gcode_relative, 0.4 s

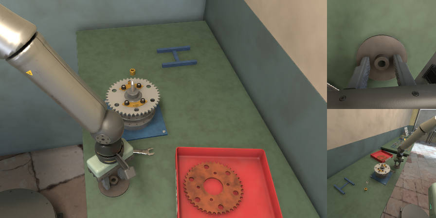R 485 -211 20, 0 0 -100, -87 -50 0, 38. Camera 487 -669 777, 18 66 -73, 97 -22 4

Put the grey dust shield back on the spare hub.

G91 G1 X0.0 Y0.0 Z0.0 A0.0 B0.0 C0.0 S0.4
